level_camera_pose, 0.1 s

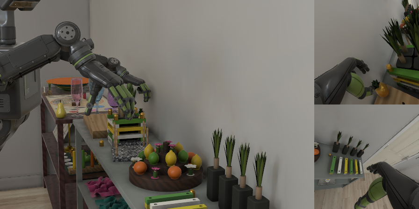R -123 261 1207, 0 100 0, 97 0 -24, 96, tips 15 -12 123, 21 106 124, 4 106 125, -13 107 122, -28 104 102. L -77 416 2201, 27 95 -13, -87 30 39, 45, tips 15 -17 124, 24 -77 125, 6 -77 125, -10 -40 66, -21 -39 60. Base. Camera 580, 0 19 98, 100 -1 0
R469565552500600500597500476096t500500500i500500500m500500500r500500500l500500500 L481604800527595487413530539045t500500500i500500500m500500500r500500500l500500500 B500500500

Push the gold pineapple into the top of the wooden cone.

L481609801527595487413530539045i500499500
